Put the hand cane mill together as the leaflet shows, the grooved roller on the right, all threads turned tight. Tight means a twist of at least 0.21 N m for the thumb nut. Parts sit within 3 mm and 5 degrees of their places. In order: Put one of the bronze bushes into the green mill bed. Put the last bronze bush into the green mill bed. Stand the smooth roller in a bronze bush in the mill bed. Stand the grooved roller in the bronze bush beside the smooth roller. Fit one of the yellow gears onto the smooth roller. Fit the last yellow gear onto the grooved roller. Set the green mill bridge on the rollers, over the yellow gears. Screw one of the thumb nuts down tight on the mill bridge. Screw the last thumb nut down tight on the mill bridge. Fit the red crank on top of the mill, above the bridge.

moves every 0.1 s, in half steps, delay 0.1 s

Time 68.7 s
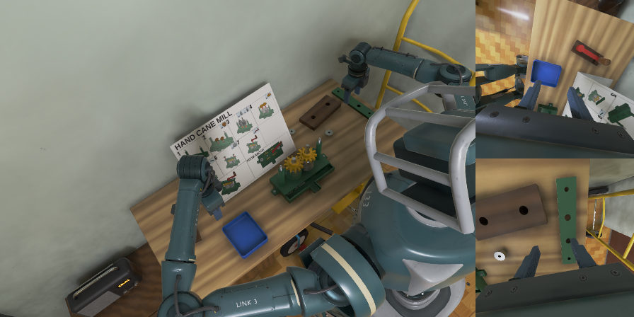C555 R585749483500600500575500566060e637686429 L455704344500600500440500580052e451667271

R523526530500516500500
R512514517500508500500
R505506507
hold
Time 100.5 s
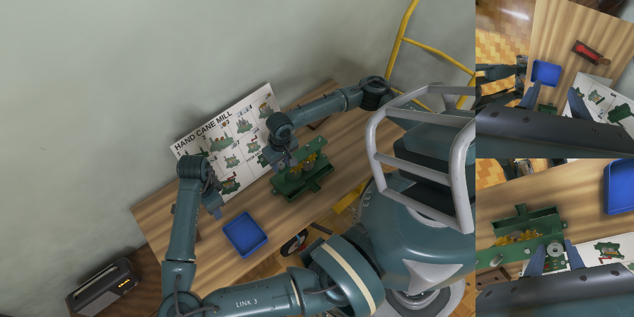C555 R506730391500600500419500442038e577680418 L455704344500600500440500580052e451667271

R500502500500394498500
R500498500500394500500e498494500
R500500500500394500500
R500500500500418500500
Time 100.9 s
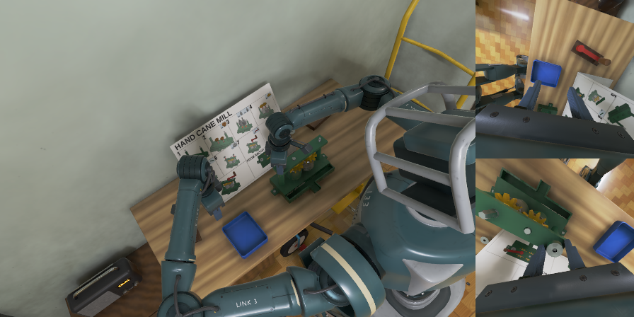C555 R506730391500600500492500400038e577679418 L455705344500600500440500580052e451667271

R500500500500458500500
hold
hold
hold
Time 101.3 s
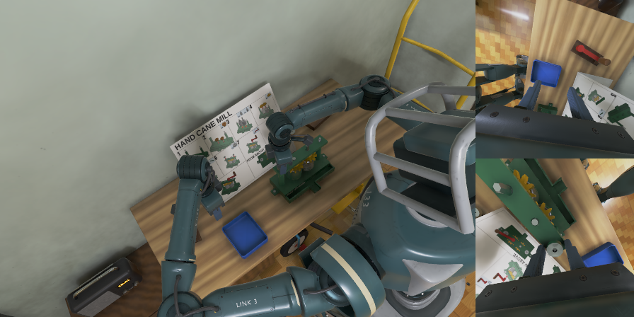C555 R506730391500600500520500402038e577679418 L455704344500600500440500580052e451667271

hold
R500502500
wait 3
R500500500500500500485
hold
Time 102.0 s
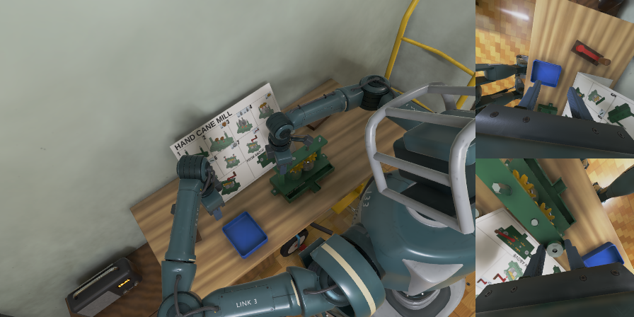C555 R506730391500600500520500402038e577679418 L455704344500600500440500580052e451667271

hold
hold
R500500500500524500500
R498500500500570500492e500494500
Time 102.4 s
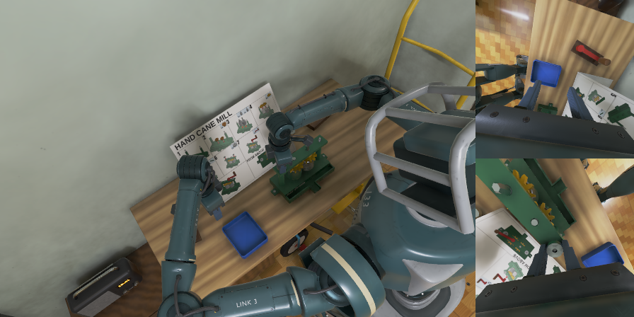C555 R506730391500600500520500402029e577679418 L455704344500600500440500580052e451667271

R498500500500602500500
R498500500500612500500
R498500500500614500500
R498500500500614500500
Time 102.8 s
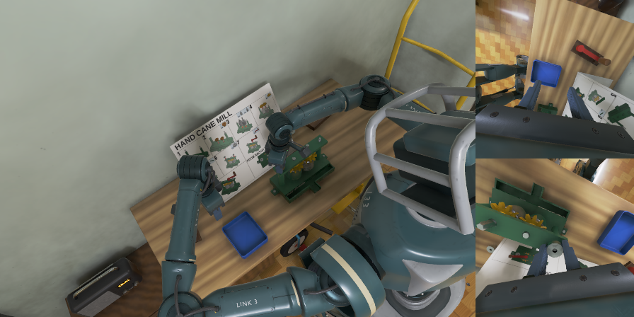C555 R506730391500600500458500409029e576679418 L455704344500600500440500580052e451667271

R498500502500614500500e500496500
R500500502500614502500
R500500502500614502500
R500500502500614500500
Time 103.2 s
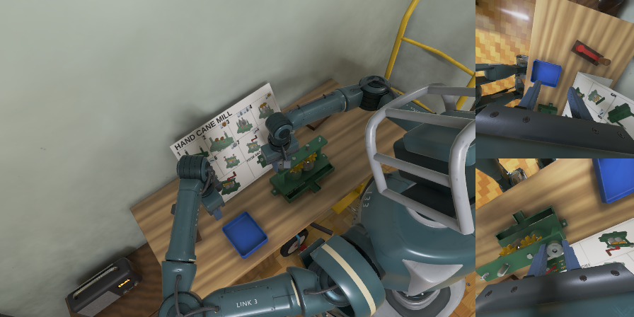C555 R506730391500600500405500470029e576679418 L455704344500600500440500580052e451667271

R500500502500614500500
R500500502500614500500e500498500
R500500502500614500500
R500500502502614500500
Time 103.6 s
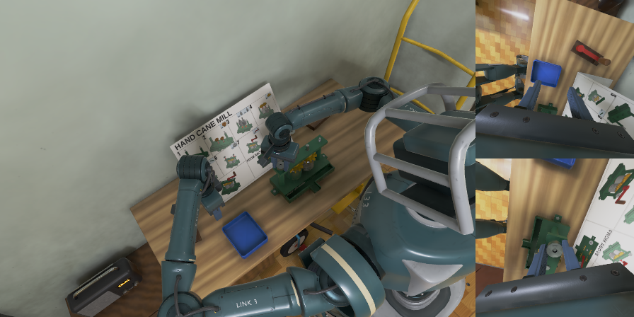C555 R506730391500600500413500550029e576680418 L455704344500600500440500580052e451667271

R500500500502614500500
R500500500500614500500e500500500
R500500500500614500500
R500500500502614500500
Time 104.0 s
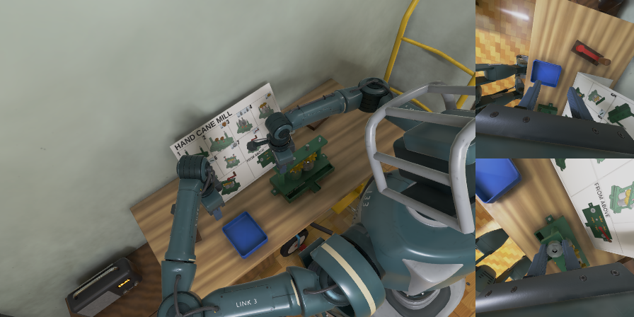C555 R506730391500600500479500598029e576681418 L455704344500600500440500580052e451667271

R500500500502614500500e500502500
R500500500502614500500
R500500500500614500500
R500500500500614500500e500500500
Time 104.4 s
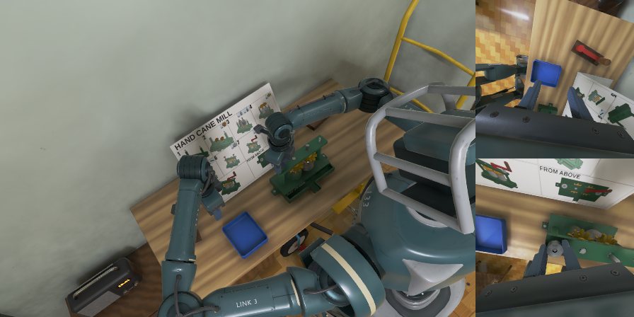C555 R506730391500600500558500581029e576681418 L455705344500600500440500580052e451667271

R500500500502614500500
R500500500502614500500
R500500498500614500500
R500500498500614500500e500500500
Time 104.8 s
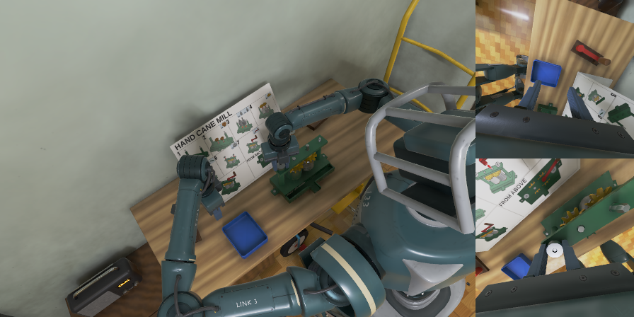C555 R506730392500600500599500512029e576682418 L455704344500600500440500580052e451667271

R500500498500614500500
R500500498500614500500
R500500500500588500500
R498500500500544500500
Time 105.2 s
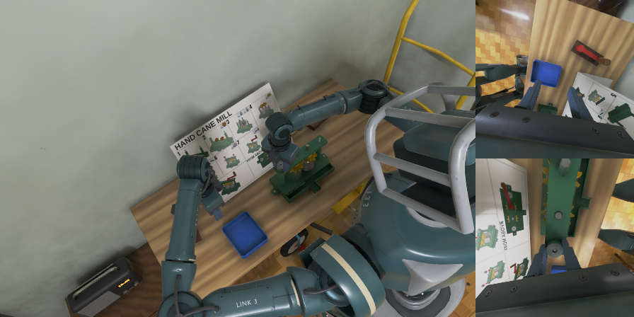C555 R506730391500600500575500434029e576683418 L455704344500600500440500580052e451667271

hold
hold
R498500500500500500510
R498500500500500500509
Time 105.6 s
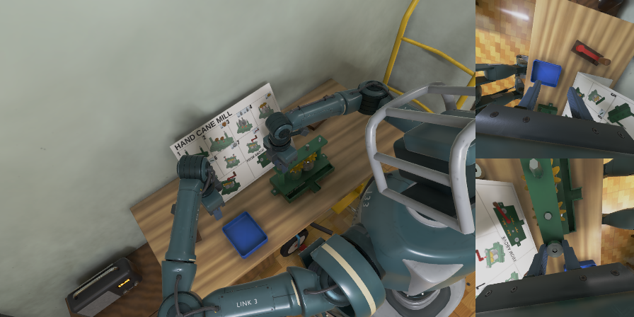C555 R506730391500600500561500421029e576684418 L455704344500600500440500580052e451667271

hold
hold
R502500500500492500500
R502500500500454500500
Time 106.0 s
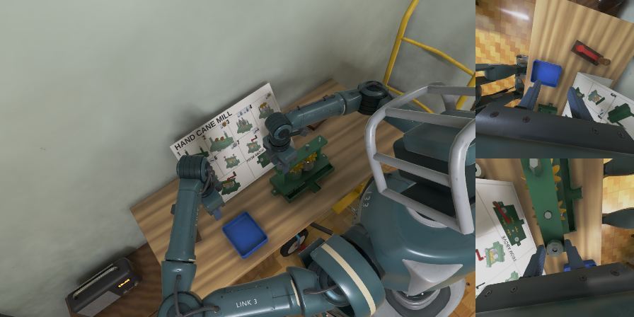C555 R506730391500600500561500421038e576684418 L455704344500600500440500580052e451667271

R500500500500412500500e504492502
R500500500500390500500
R500500500500386500500
R500500500500386500500
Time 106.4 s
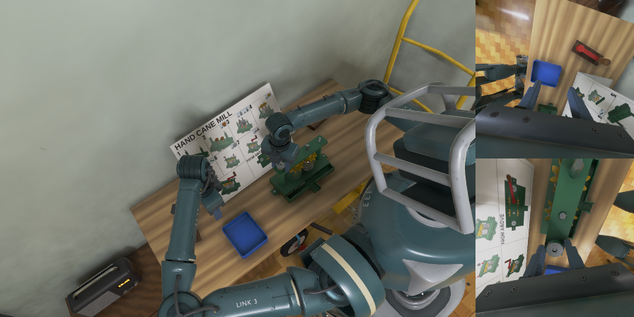C555 R506730391500600500593500463038e576683418 L455704344500600500440500580052e451667271

R500500500500388500500e504492502
R500500500500388500500
R500500500500386500500
R500500500500386500500
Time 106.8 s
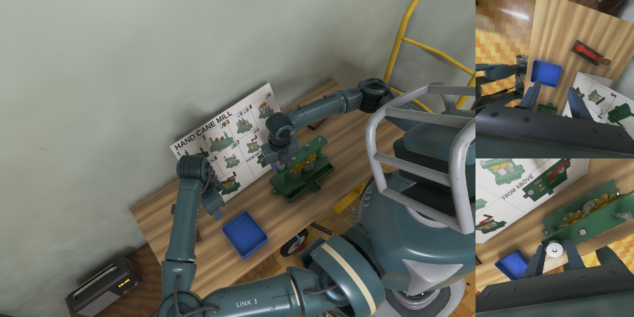C555 R506730391500600500590500543038e576682418 L455704344500600500440500580052e451667271

R500500500500386500500
R500500500500386498500e500492500
R500500500500386498500
R500500500500386500500
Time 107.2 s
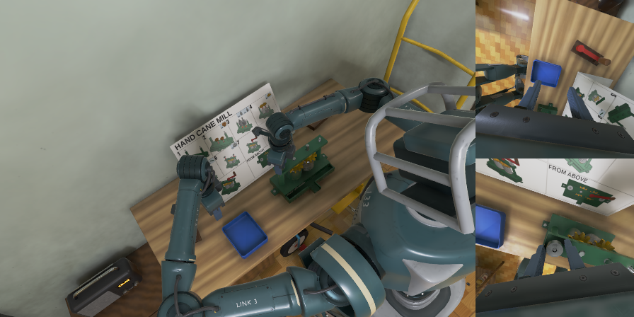C555 R506730391500600500529500596038e577681418 L455704344500600500440500580052e451667271

R500500500500386500500
R500500500500388500500e498492500
R498500500500388498500
R500500500500386500500
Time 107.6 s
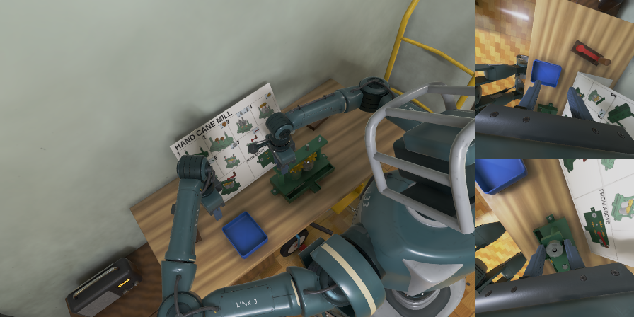C555 R506730391500600500449500586038e577680418 L455704344500600500440500580052e451667271

R500500500500386500500
R500500500500386500500
R500500500500386500500e498492500
R500500500500386500500
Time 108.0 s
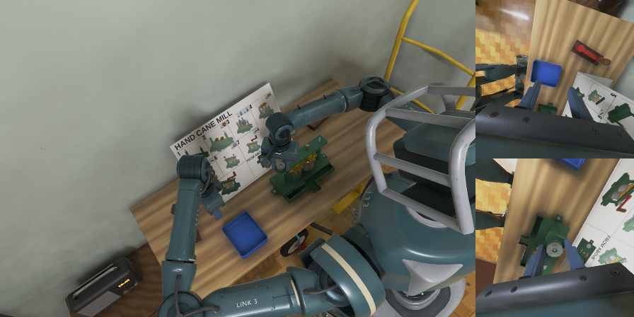C555 R506730391500600500402500520038e576680418 L455704344500600500440500580052e451667271

R500498500500386500500
R500500500500388498500
R500500500500388498500
R500500500500386500500e500496500
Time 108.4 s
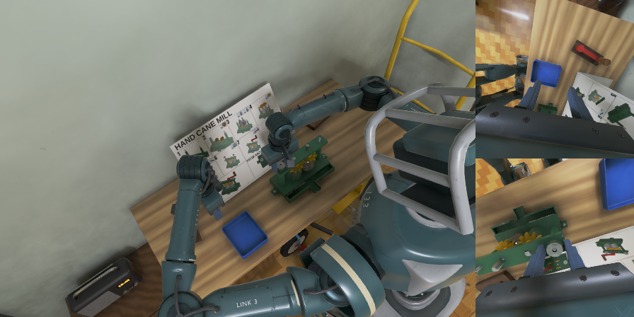C555 R506730391500600500419500441038e576680418 L455704344500600500440500580052e451667271

R500500500500386500500
R500502500500386500500
R500502500498394500500
R500500500500432500500
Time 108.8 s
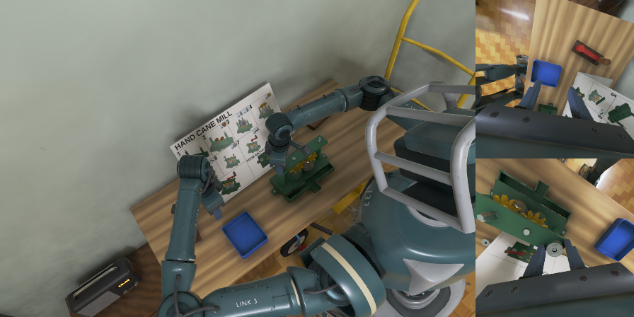C555 R506730391500600500489500401038e576679418 L455704344500600500440500580052e451666271

R500500500500474500500
R500500500
hold
R500500500500502500485
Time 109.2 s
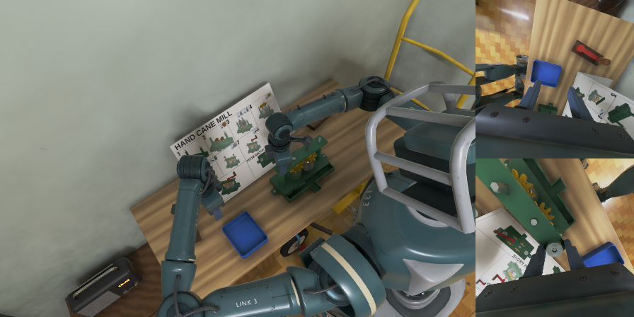C555 R506730391500600500520500402038e576680418 L455704344500600500440500580052e451666271

hold
hold
hold
R500498500500508500500
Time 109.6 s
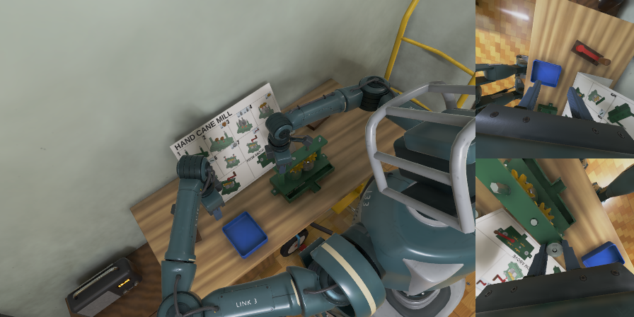C555 R506730391500600500519500402028e576680418 L455704344500600500440500580052e451666271

R500498500500546500493e498492500
R500498500500588500504
R500498500500608500500
R500498500500612500500
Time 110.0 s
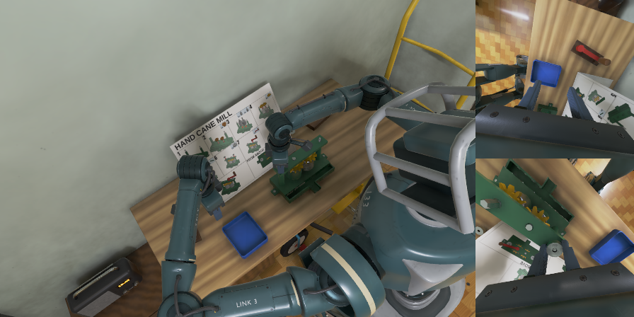C555 R506730391500600500487500401027e576679418 L455704344500600500440500580052e451667271

R500498500500614500500e500498500
R500498500500614500500
R500498500502614500500
R500498500502614500500e500500500
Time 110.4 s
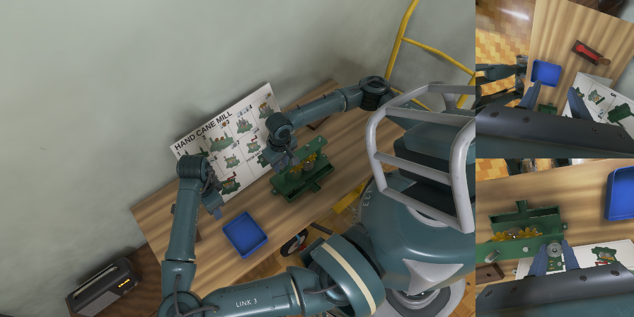C555 R506730391500600500418500442027e576680418 L455704344500600500440500580052e451666271

R500498500500614500500
R500498500500614500500
R500498500500614500500e500500500
R500498500500614500500
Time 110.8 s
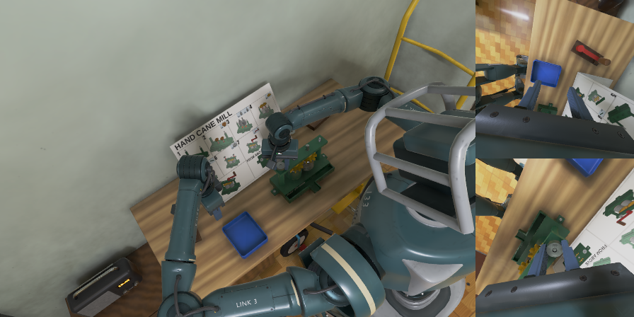C555 R506730391500600500402500522027e576681418 L455704344500600500440500580052e451667271

R500498500502614500500
R500498500502614500500e500498500
R500498500500614500500
R500498500500614502500
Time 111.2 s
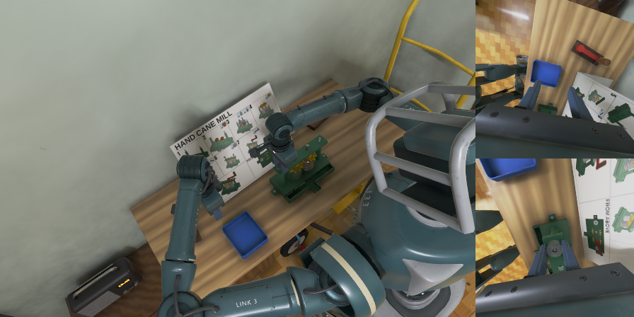C555 R506730391500600500450500587027e576681418 L455704344500600500440500580052e451667271

R500498500500614502500e498500500
R500498500500614500500
R500498500500614500500
R500498500500614500500
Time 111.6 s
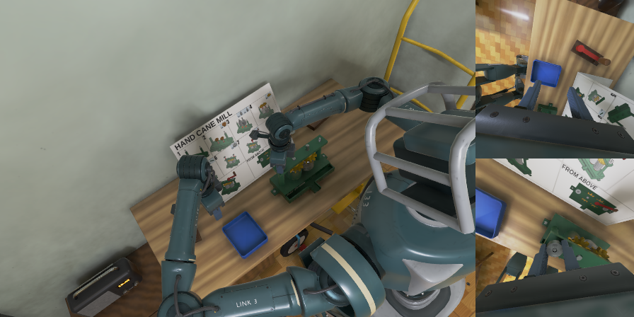C555 R506731391500600500531500595027e577681418 L455704344500600500440500580052e451667271

R500498500500614500500e500500500
R500498500502614500500
R500498500502614500500
R500498502500614500500e498498500
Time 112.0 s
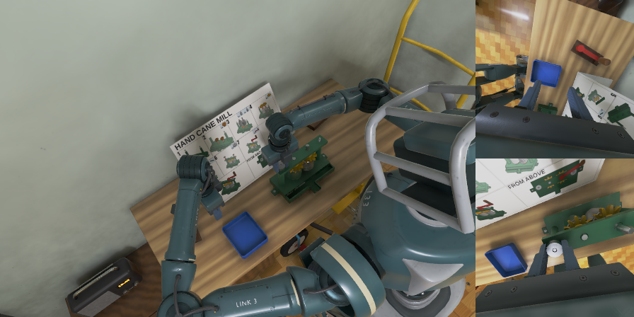C555 R506731391500600500591500541027e576682418 L455704344500600500440500580052e451667271

R500498502500614500500
R500498502500614500500
R500498500500614500500
R500498500502606500500
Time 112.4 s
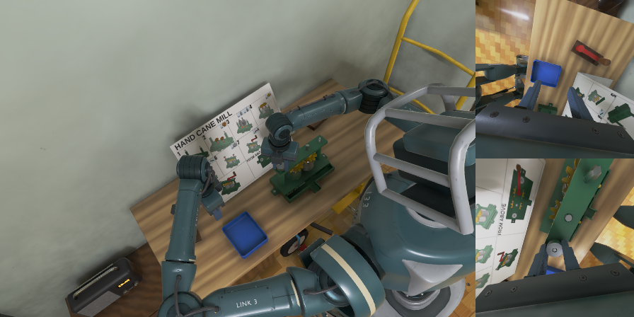C555 R506731391500600500592500460027e576683418 L455704344500600500440500580052e451667271

R500498500502568500500
R500498500500526500500
hold
hold
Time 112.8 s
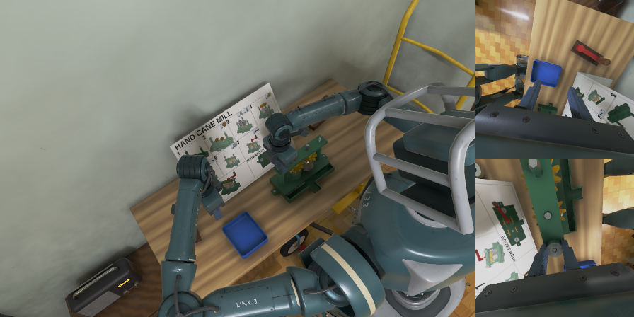C555 R506731391500600500561500420027e576684418 L455704344500600500440500580052e451667271

hold
hold
R500496500
hold
hold
R500496500500500500511
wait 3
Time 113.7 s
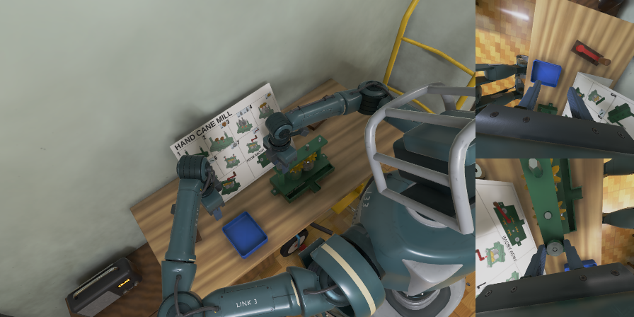C555 R506730391500600500561500420038e576684418 L455704344500600500440500580052e451667271

R500500500500476500500e504492502
R500500500500432500500
R502500500500402500500
R500502500500392500500
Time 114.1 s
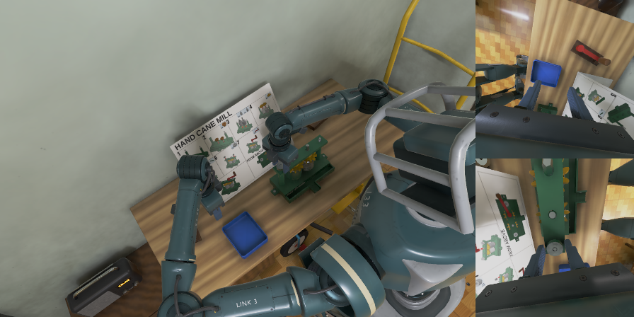C555 R506730391500600500577500436038e576683418 L455704344500600500440500580052e451667271

R500500500500390500500e498492500
R500500500500388500500
R500500500500388500500
R500502500500388498500
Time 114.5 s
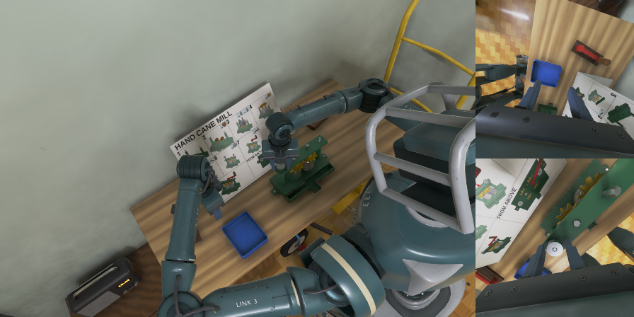C555 R506730391500600500599500510038e576682418 L455704344500600500440500580052e451667271

R500500500500390498500
R500500500500390500500e498494500
R500500500500390500500
R500500500500388500500
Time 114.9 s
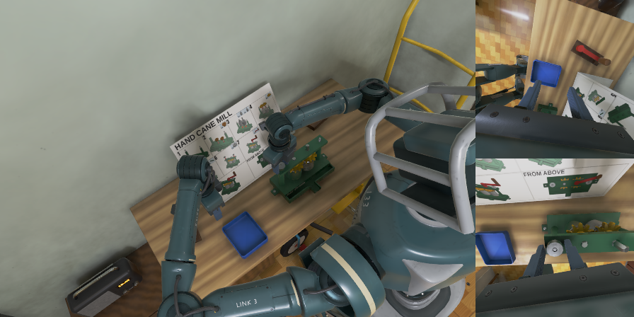C555 R506730391500600500561500579038e576681418 L455704344500600500440500580052e451667271

R500500500500388500500
R500500500500390500500e498494500
R500500500500390498500
R500498500500388498500
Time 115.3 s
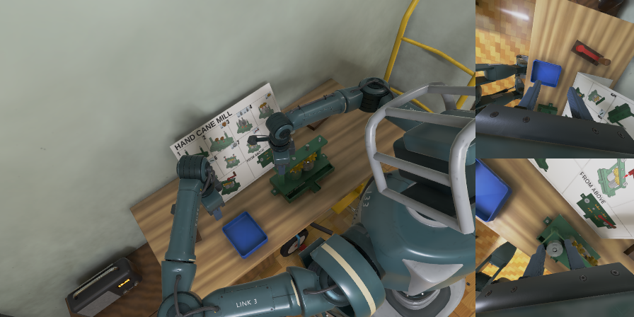C555 R506730391500600500484500599038e577681418 L455704344500600500440500580052e451667271

R500498500500388500500
R500500500500390500500e504492502
R500500500500390500500
R500500500500390500500
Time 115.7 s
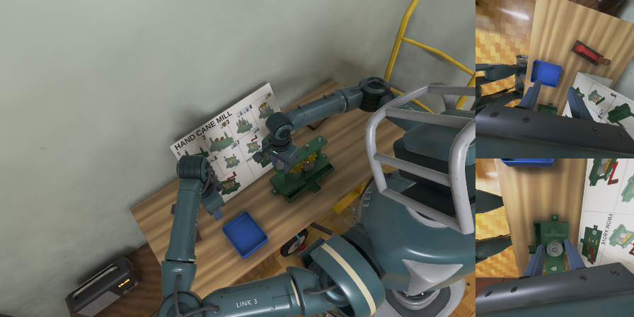C555 R506730391500600500417500556038e576680418 L455704344500600500440500580052e451667271

R500500500500388500500
R500500500500388500500
R500500500500390498500e502496500
R500500500500390498500
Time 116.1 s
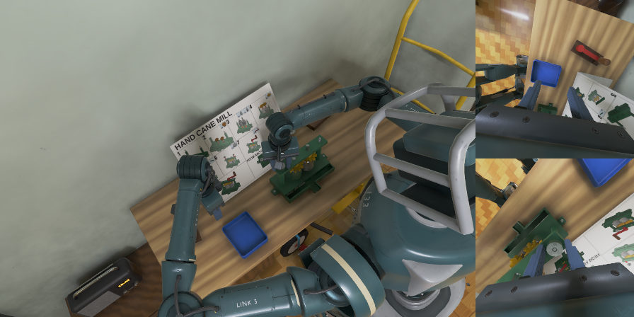C555 R506730391500600500402500479038e577680418 L455704344500600500440500580052e451667271

R500500500500390500500
R500502500500390500500
R500500500500412500500e498492500
R500500500500456500500
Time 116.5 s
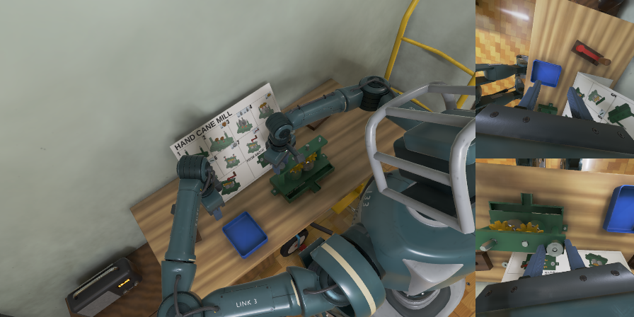C555 R506730391500600500448500415038e576680418 L455704344500600500440500580052e451667271

R500498500500488500500
hold
hold
R500500500500502500485
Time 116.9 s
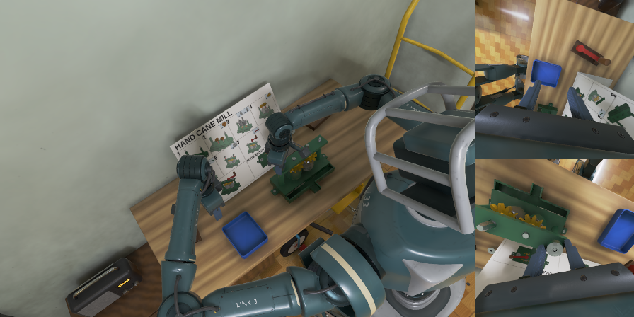C555 R506730391500600500466500406038e576679418 L455704344500600500440500580052e451667271

hold
R500500500500500500500
hold
R500502500500524500500
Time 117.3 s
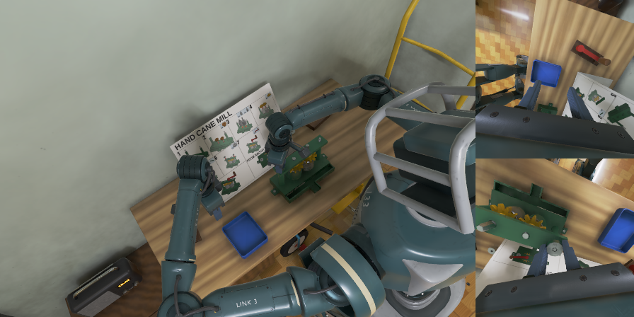C555 R506730391500600500465500406029e576679418 L455704344500600500440500580052e451667271

R500502500500568500493
R500502500500600500500
R500502500500610500504
R500502500500612500500e500502500
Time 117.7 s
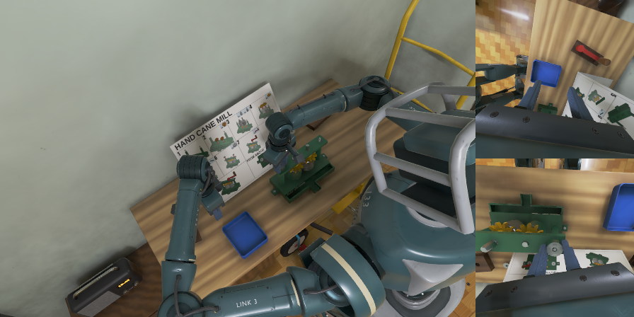C555 R506730391500600500430500429029e576679418 L455704344500600500440500580052e451667271

R500502500500612500500
R500502500500612502500
R500502500500612502500e498500500
R500502500500612500500
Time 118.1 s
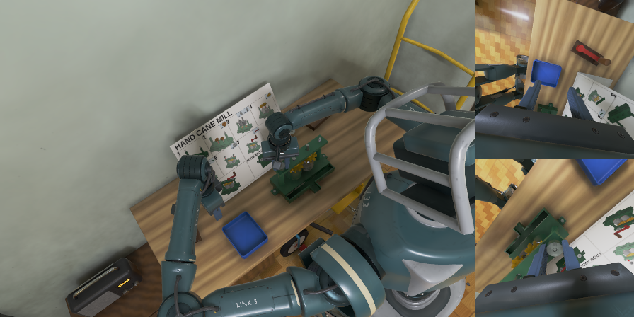C555 R506730391500600500400500502029e576680418 L455704344500600500440500580052e451667271

R500502500500612500500
R500502500500612500500e500502500
R500502500500612500500
R500502500500612500500
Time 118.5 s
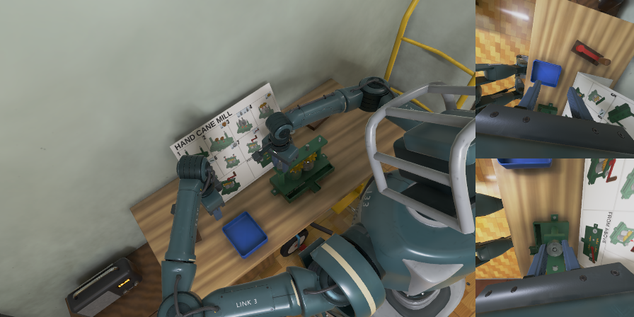C555 R506730391500600500433500574029e576680418 L455704344500600500440500580052e451667271

R500502500500614500500e500504500
R500502500500614500500
R500500500500612500500
R500500500500588500500e500500500
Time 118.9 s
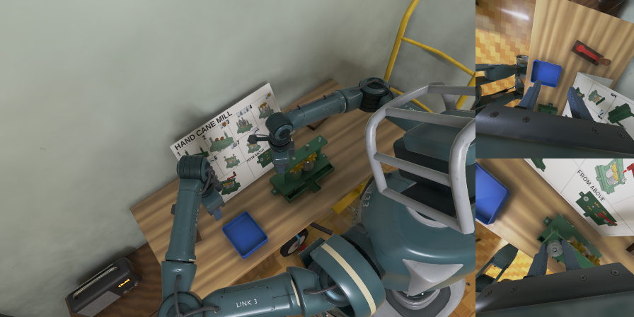C555 R506730391500600500508500600029e576681418 L455704344500600500440500580052e451667271

R500500500500546500490
R500500500500514500500
hold
hold
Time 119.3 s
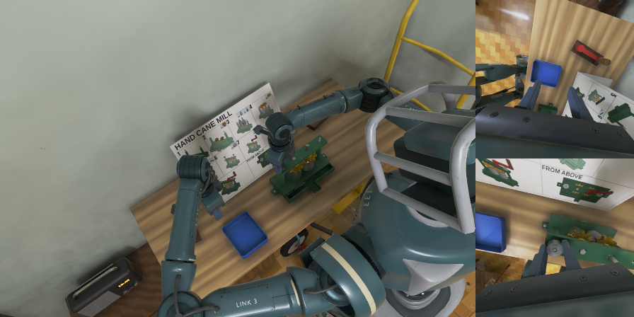C555 R506730391500600500547500588029e576681418 L455704344500600500440500580052e451667271

R500500500500500500504
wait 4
R500502500
hold
hold
R500502500500538500500
R500502500500576500500
R500502500500592500500e498498500
R498502500500586500500
